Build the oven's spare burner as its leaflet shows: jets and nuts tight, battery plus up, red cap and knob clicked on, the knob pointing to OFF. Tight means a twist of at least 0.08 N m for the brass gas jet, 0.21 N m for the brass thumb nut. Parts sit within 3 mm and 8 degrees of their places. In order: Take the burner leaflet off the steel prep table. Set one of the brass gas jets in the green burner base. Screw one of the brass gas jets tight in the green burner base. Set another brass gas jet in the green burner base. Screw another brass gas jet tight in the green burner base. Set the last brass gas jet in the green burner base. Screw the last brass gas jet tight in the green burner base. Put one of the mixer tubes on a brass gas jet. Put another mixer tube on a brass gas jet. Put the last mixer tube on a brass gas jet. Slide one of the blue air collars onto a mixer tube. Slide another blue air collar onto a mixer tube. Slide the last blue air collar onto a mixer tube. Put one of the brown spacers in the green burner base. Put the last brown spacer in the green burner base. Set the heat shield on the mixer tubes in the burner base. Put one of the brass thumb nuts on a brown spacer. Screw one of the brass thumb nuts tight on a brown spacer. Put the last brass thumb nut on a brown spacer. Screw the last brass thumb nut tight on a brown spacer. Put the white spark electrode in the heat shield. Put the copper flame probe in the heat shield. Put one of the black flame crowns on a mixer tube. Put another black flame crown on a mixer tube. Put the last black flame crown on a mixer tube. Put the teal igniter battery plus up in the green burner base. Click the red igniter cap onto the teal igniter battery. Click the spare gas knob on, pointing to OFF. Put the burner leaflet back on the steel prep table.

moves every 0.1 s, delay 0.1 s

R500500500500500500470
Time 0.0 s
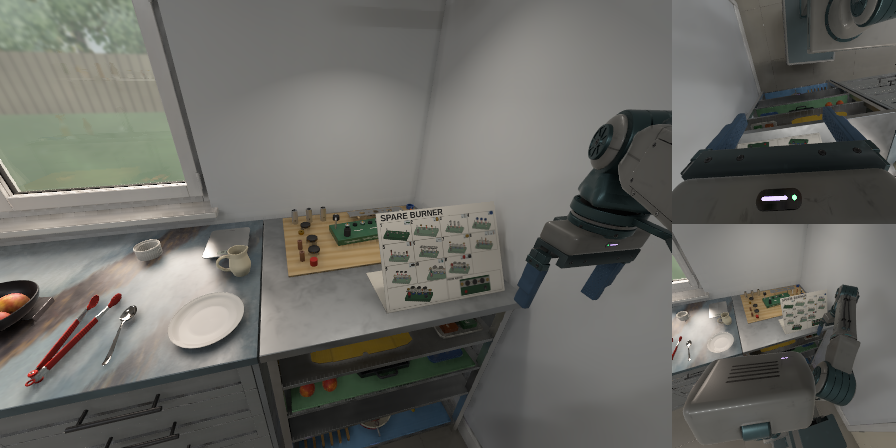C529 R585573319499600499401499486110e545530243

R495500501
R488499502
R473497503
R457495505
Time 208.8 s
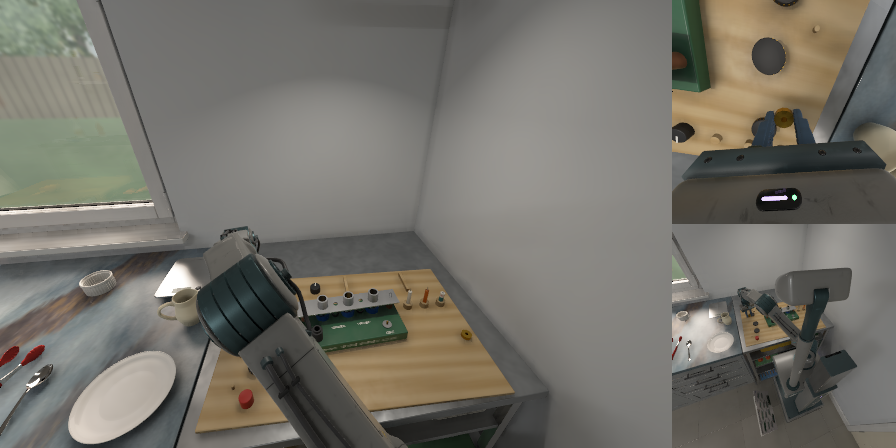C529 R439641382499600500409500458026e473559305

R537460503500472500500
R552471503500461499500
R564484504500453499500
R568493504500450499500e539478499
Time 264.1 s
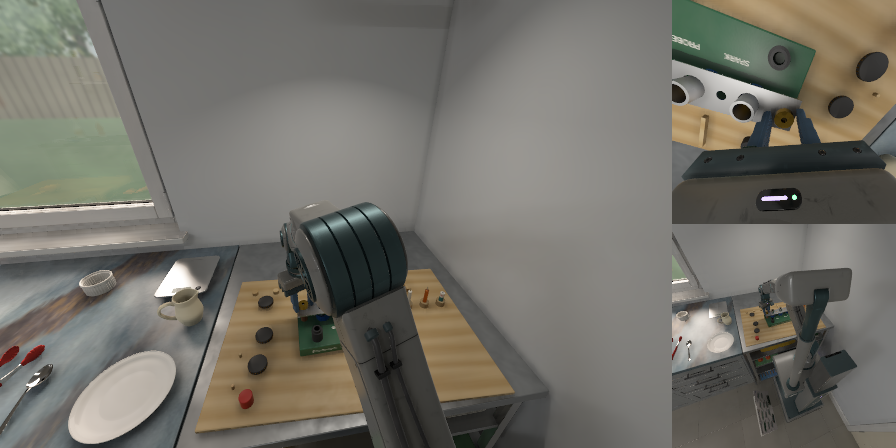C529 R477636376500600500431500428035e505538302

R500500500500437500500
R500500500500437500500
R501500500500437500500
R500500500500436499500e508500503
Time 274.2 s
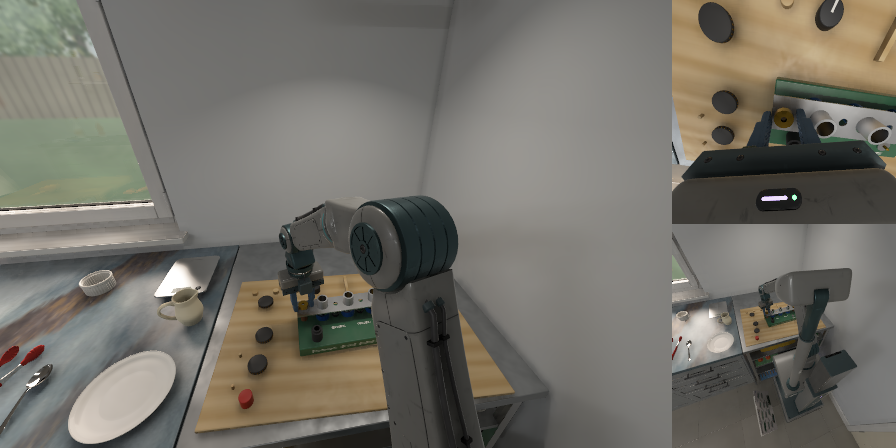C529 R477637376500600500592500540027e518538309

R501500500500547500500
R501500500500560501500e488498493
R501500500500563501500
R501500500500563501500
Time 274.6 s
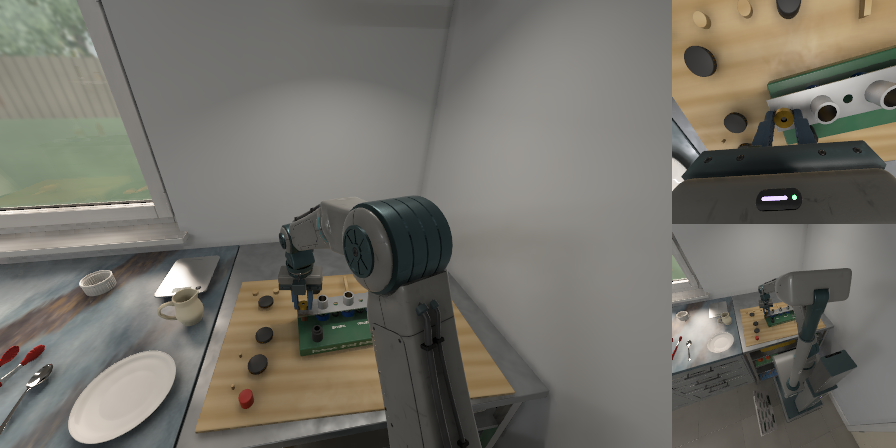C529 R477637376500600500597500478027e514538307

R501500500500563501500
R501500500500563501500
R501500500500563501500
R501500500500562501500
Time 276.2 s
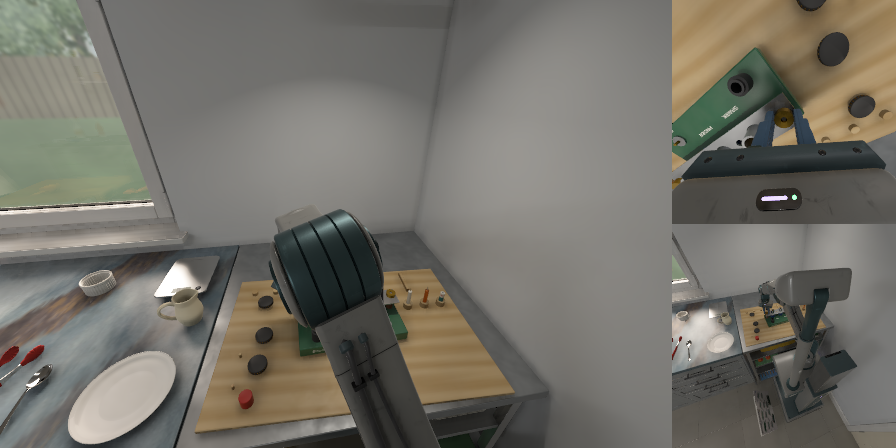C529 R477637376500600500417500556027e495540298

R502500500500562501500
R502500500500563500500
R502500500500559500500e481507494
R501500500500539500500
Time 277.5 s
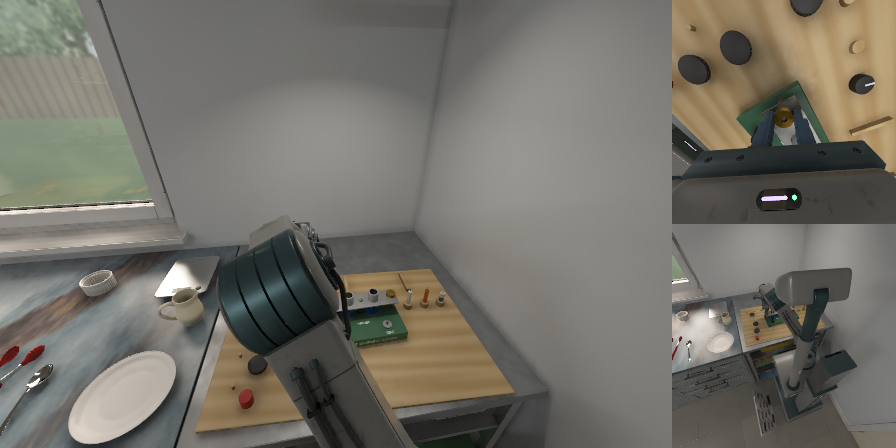C529 R477637376500600500529500596027e486544296

R500500500500520500500
R500500501500520500500
R500500501500520500500
R500500501501520500500
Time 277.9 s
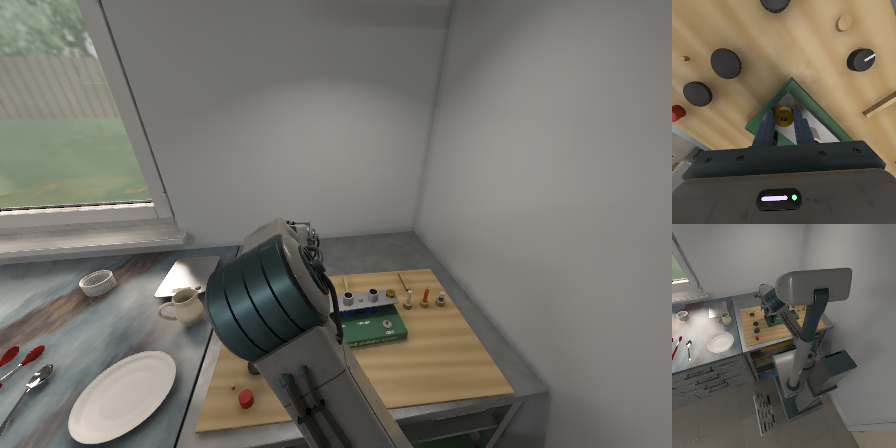C529 R477637376500600500557500582025e483546295

R501500501501521500500
R500500500500499500500
hold
hold
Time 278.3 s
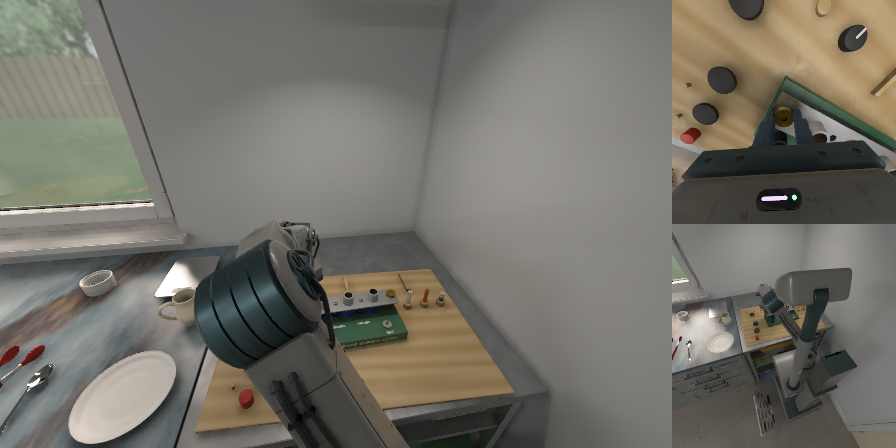C529 R477637376500600500566500575025e482546295

hold
hold
R500500501500506500500
R500500501500513500500
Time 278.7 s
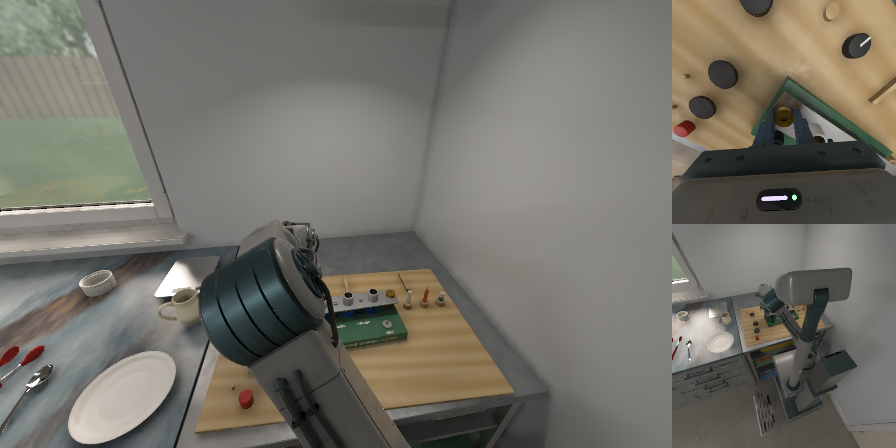C529 R477637376500600500565500576025e482546295

R500500501500512500500
hold
hold
R500500501500502500511
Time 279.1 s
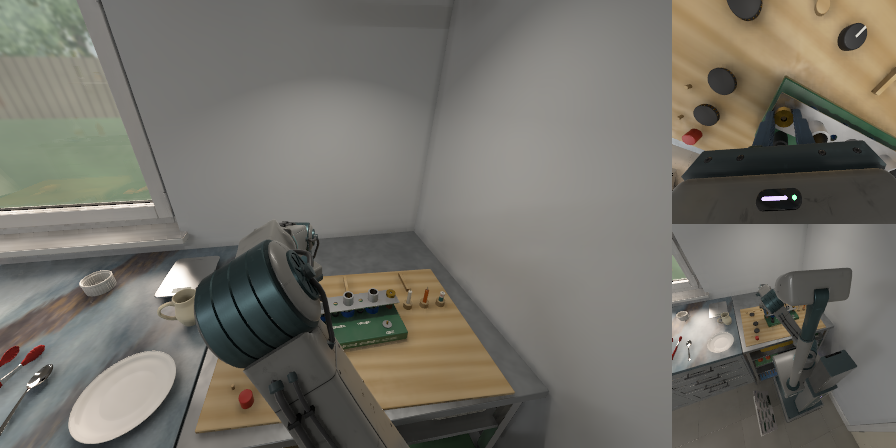C529 R477637376500600500573500569025e481547294

hold
hold
hold
R500499500
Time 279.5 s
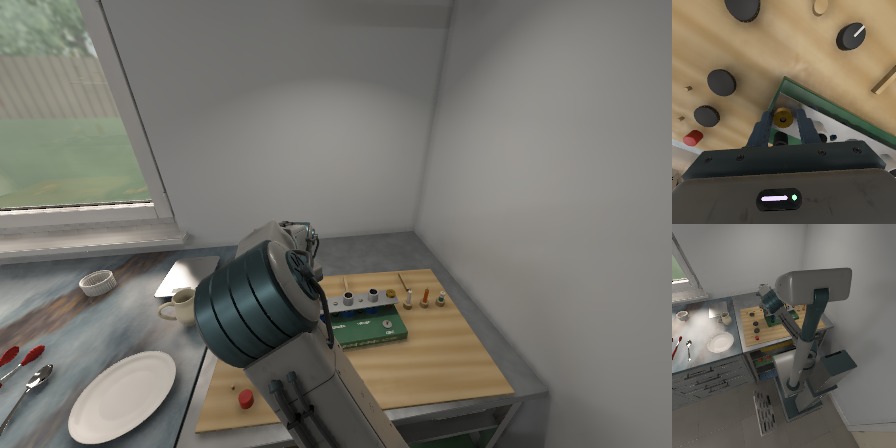C529 R477637376500600500574500568036e481547295

R501493500
R502485500
R507473501
R514466503500500500496
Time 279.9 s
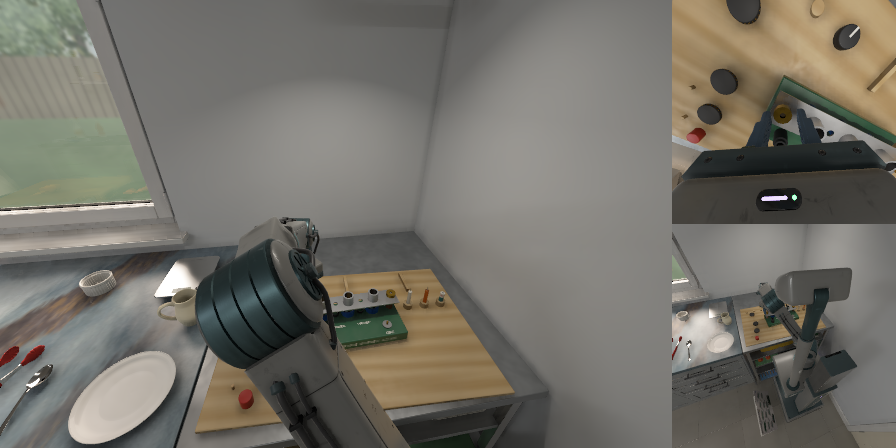C529 R478631376500600500574500567036e483545293

R530471508
R546483511
R558495514500499500500
R562501515
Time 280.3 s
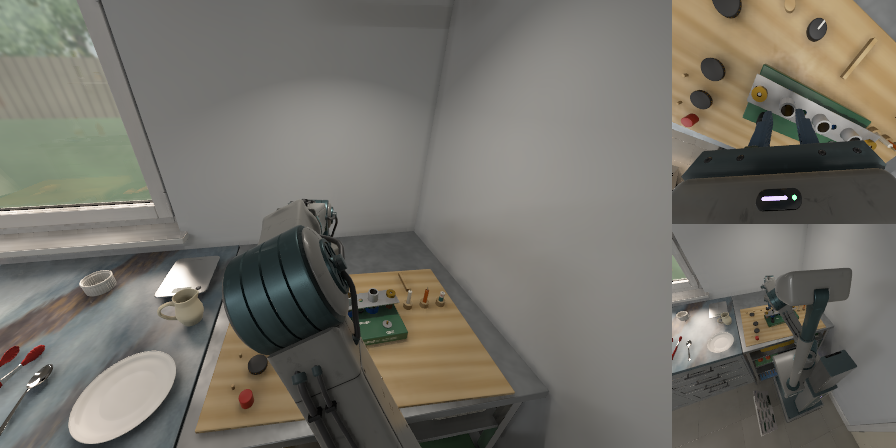C529 R491623380500600500574500567032e488542294

R564504515
R564505516e515504525
R564504516500499500500e515506527
R564504516
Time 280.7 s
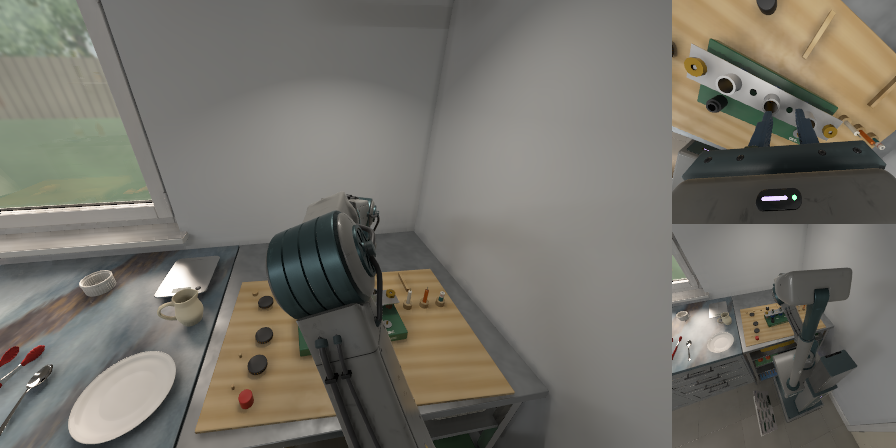C529 R520625387499600500573501569032e497543305

R564504515
R564505515500500499500
R559504514
R552505513
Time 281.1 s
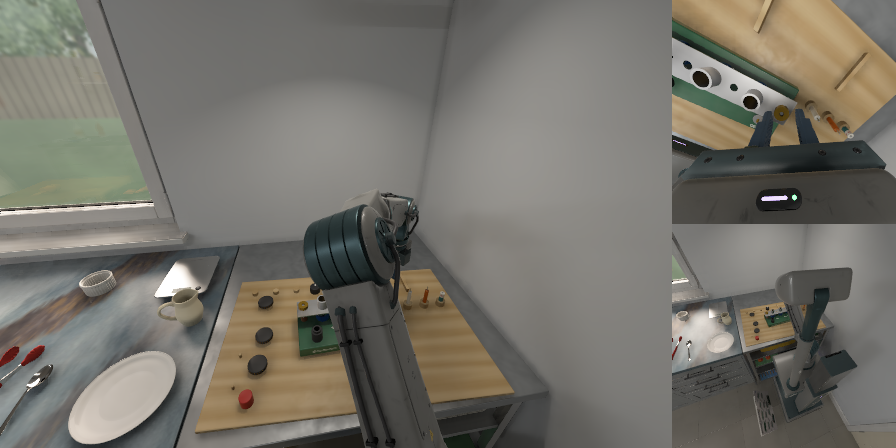C529 R545627392500600499572501569032e506546317

R540509509
R528514506500499500500
R514514503
R506511502
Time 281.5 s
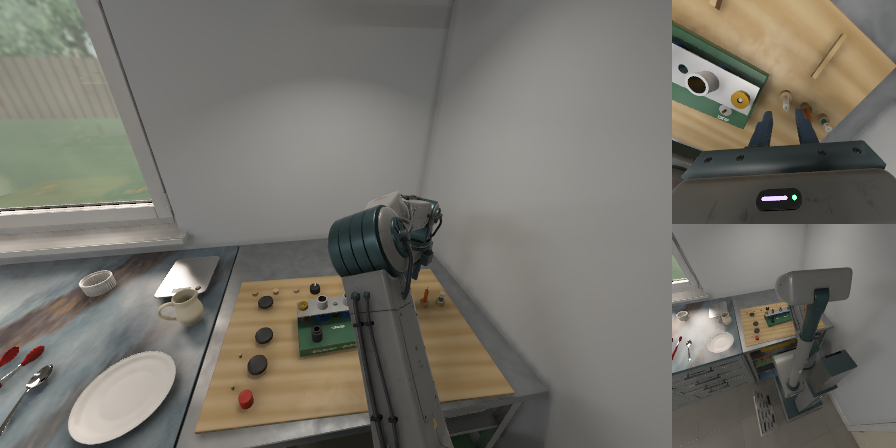C529 R558631395500600499572501570032e512550324

R500506500
R500503500
hold
hold
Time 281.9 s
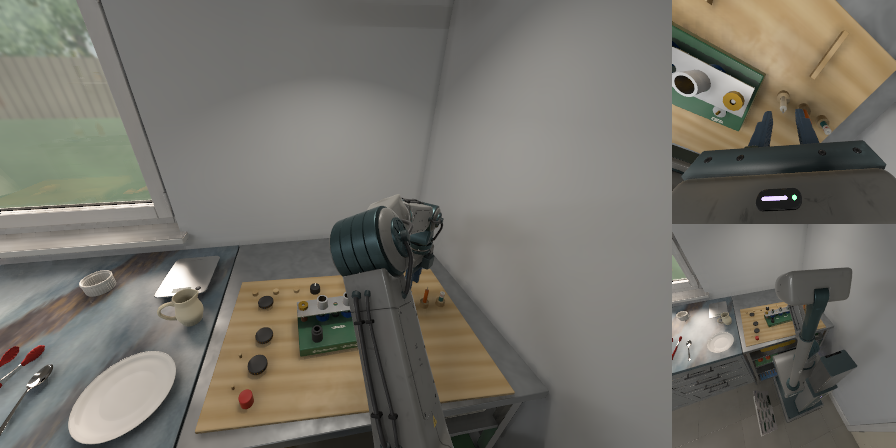C529 R558633396500600499572501570032e512551325

hold
R500506498
R500514497501501500500
R499522498
R500525499
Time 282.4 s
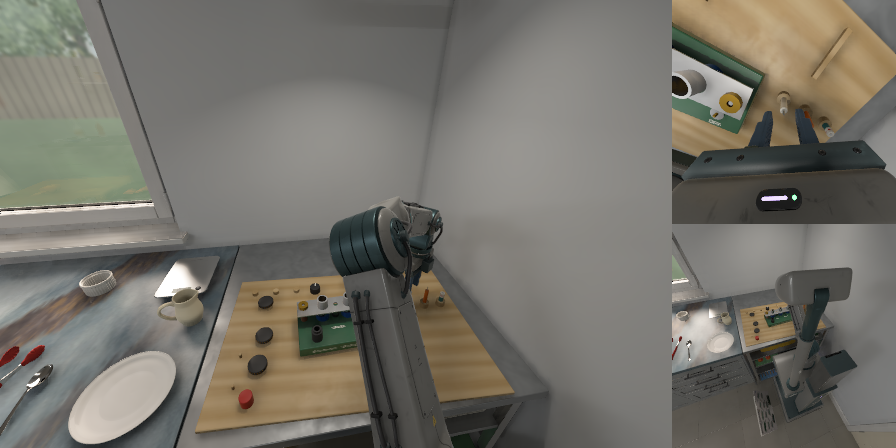C529 R558638395500600500572500569032e511551326

R500521500
R500514500
R500506500
R500502500500500500468
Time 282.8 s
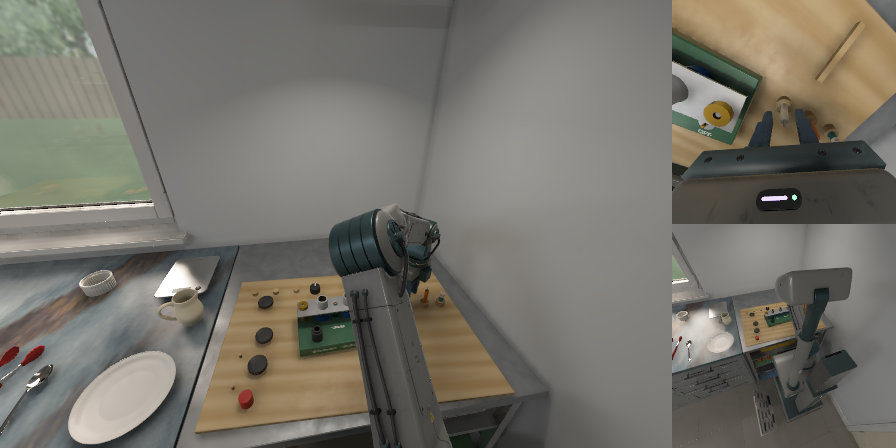C529 R558644395500600500572500569032e511553328

hold
R500500500
hold
R500499500
R500492500
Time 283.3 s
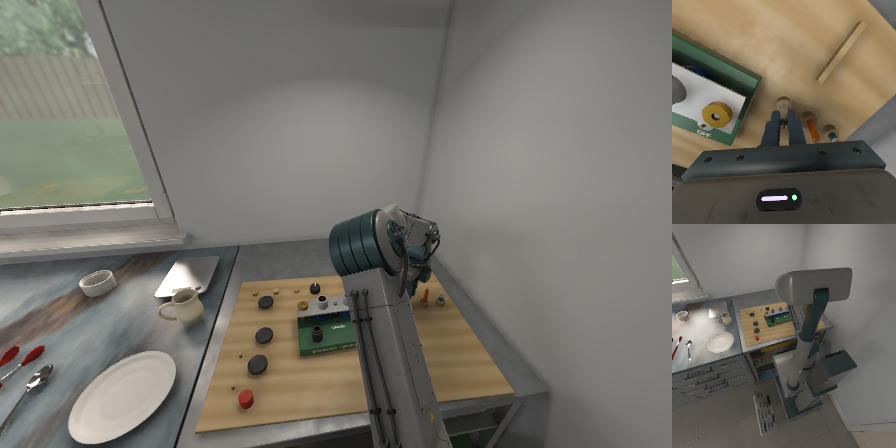C529 R558644395500600500572500569010e511553328

R500482500
R500466500
R498454499500499500500e499489486
R492448498500497500500
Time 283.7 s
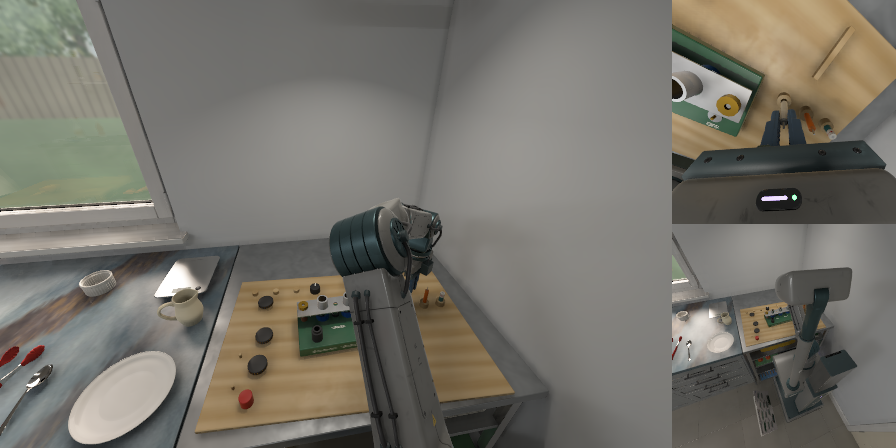C529 R558635395500600500572500569010e512551325

R481451495500494500500
R464460491500488500500
R449470487500482500500
R437483484499479500500
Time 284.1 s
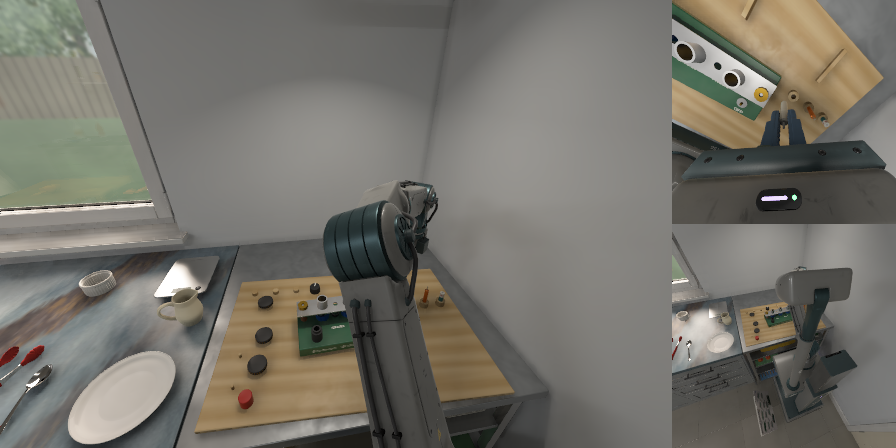C529 R547617392500600501563500577010e510544316

R433491483499478500500
R431496482499478500500
R431497482500479500500
R437502484500482500500
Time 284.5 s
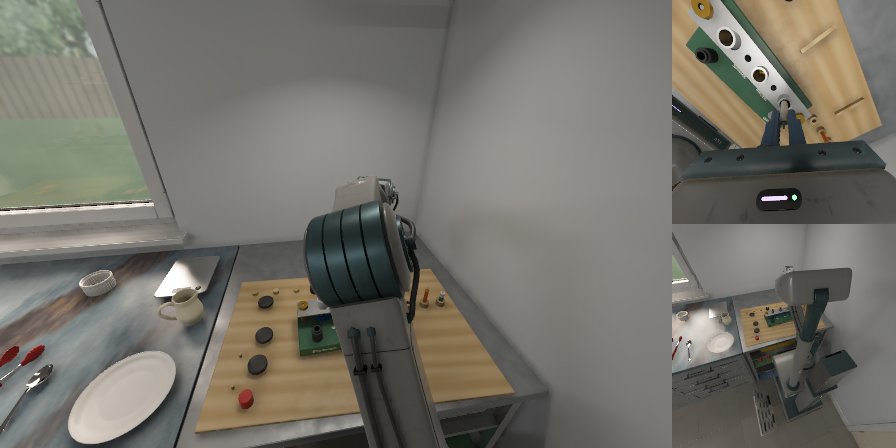C529 R517613385500600500534500594010e504537299

R445509486500484500500
R462519490500489501500
R478526494500493501500
R492524498e490505504
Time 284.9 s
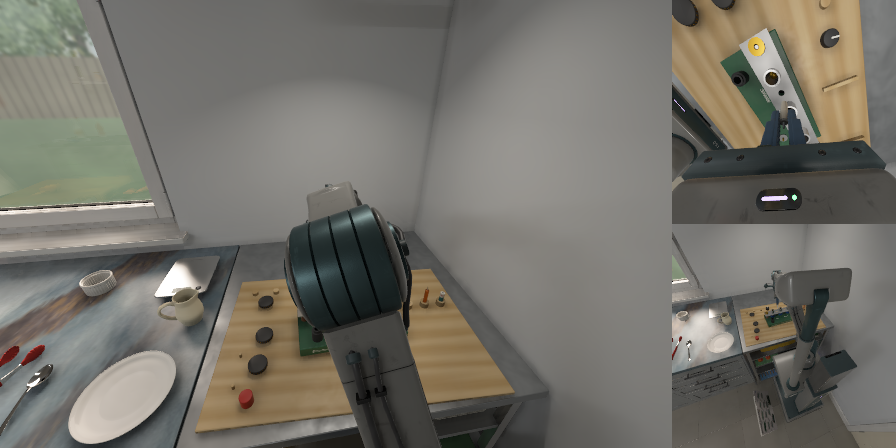C529 R501619380500600500518500598010e501537296

R498517500
R500508500500500500500
hold
R500500500
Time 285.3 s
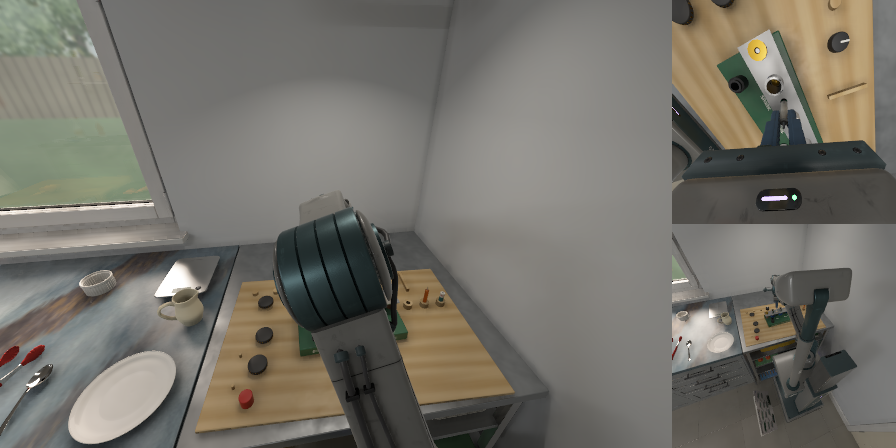C529 R500624380500600500517500599010e499538297

hold
hold
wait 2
R500503500
R499507500
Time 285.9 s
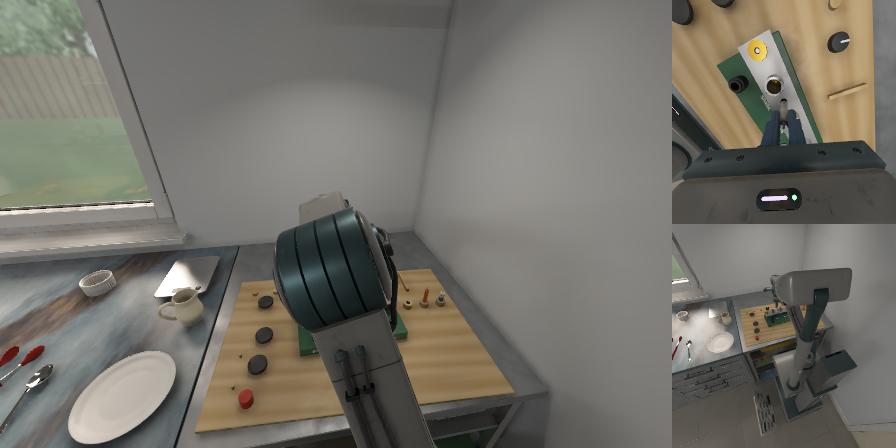C529 R500624380500600500517500599010e499538297

R499511500
R499514500
R500520499
R501524500
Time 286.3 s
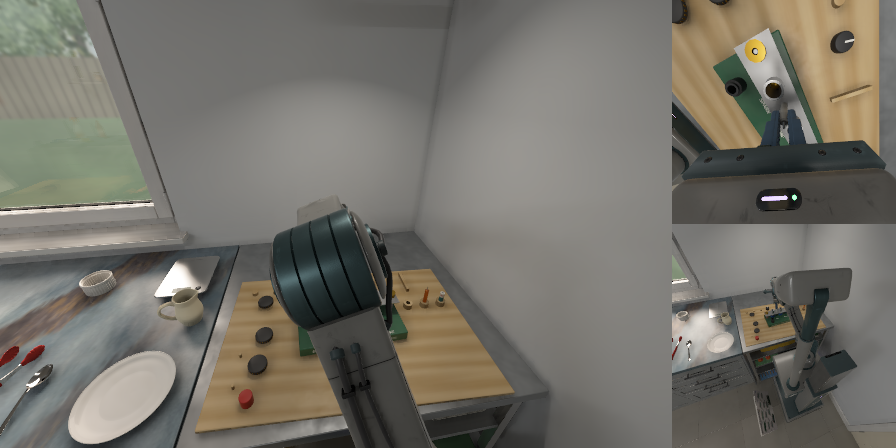C529 R499630380500600500517500599010e497539298

R501520500
R500513500
hold
hold
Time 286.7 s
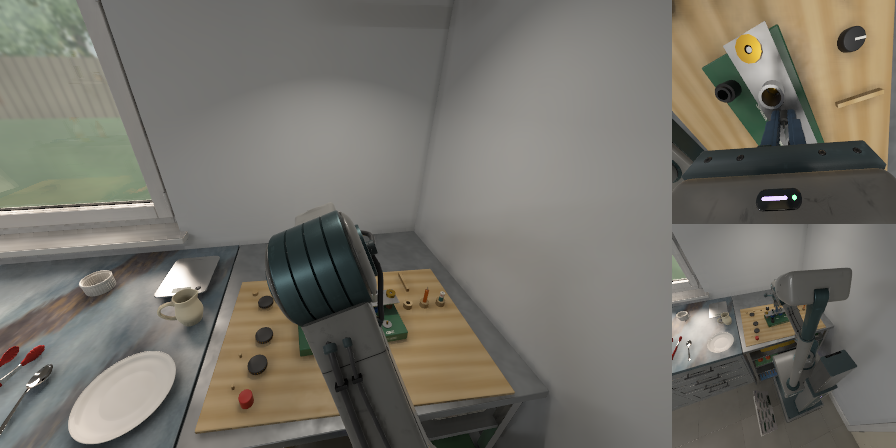C529 R500636380500600500517500599010e496541300

hold
R500500500500500500513
hold
hold
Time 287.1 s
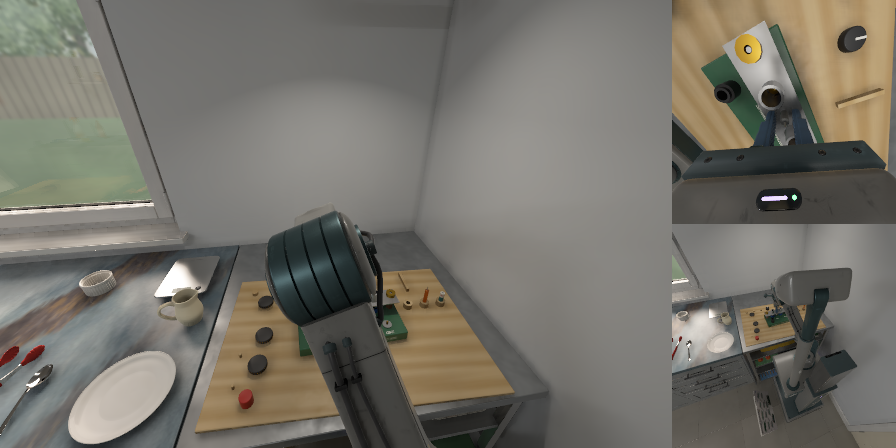C529 R500636380500600500517500599023e496541300

hold
R500499500
R500493500
R501485500
R502471500
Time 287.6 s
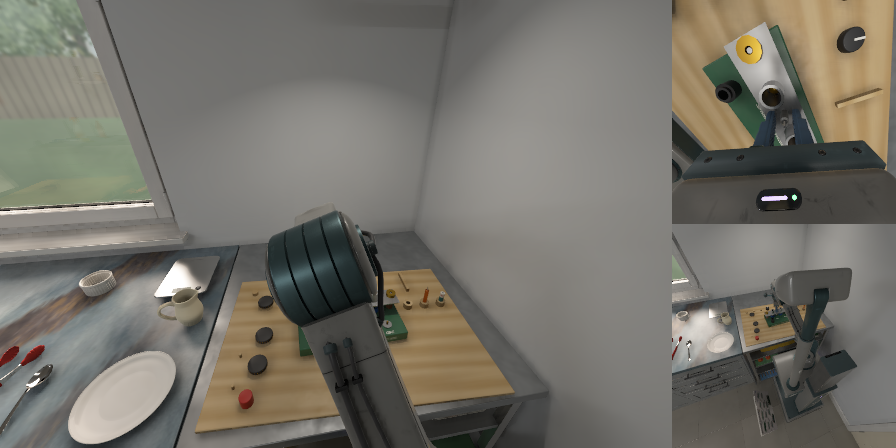C529 R500635380500600500517500599023e496541300

R505461501
R514458503
R526464506500499500508
R541480510
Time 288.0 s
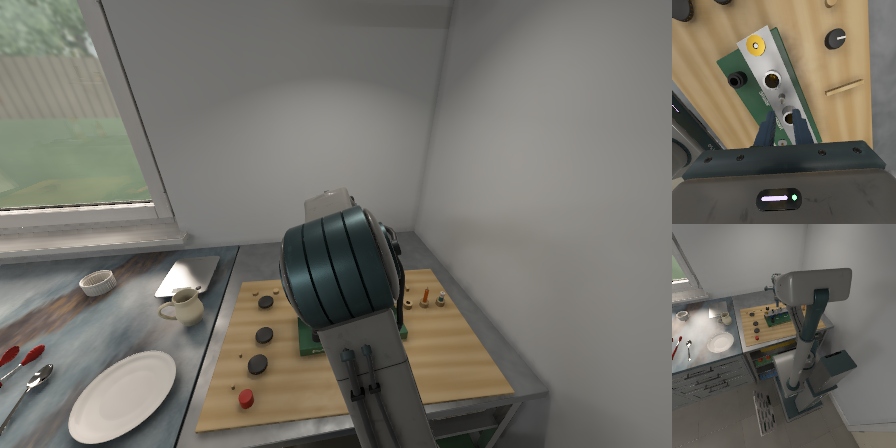C529 R505618381500600501516500599028e502537296

R553495513
R560508514499499500500
R562513514
R561515514500498500500
